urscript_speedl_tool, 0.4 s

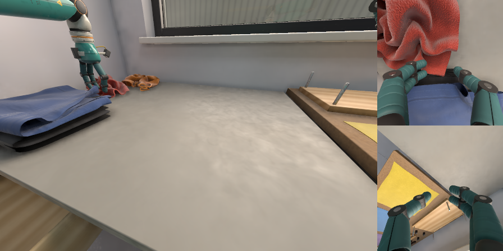R 269 -36 183, 10 97 22, -51 -14 85, 35, tips 0 -26 145, 12 26 147, -12 25 147. L -354 130 502, -4 100 0, 88 3 -48, 52, tips 0 35 145, 12 -34 147, -12 -34 146. Base. Head 14 32. Camera 978, 0 52 85, 100 0 0

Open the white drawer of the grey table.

speedl(in_tool([0.000, 0.000, 0.000, 0.00, 0.00, 0.00]), a=5) # right
rq_move(185) # right
set_thumb([0.000, 0.000, 0.000]) # right
set_index([0.000, 0.000, 0.000]) # right
set_middle([0.000, 0.000, 0.000]) # right
speedl(in_tool([0.002, 0.010, 0.010, 0.24, -0.02, -0.09]), a=5) # left
rq_move(172) # left
set_thumb([0.000, -0.016, 0.000]) # left
set_index([0.000, 0.017, 0.000]) # left
set_middle([0.000, 0.017, 0.000]) # left
set_base([0.000, 0.000, 0.000])
set_head([0.00, 0.00])
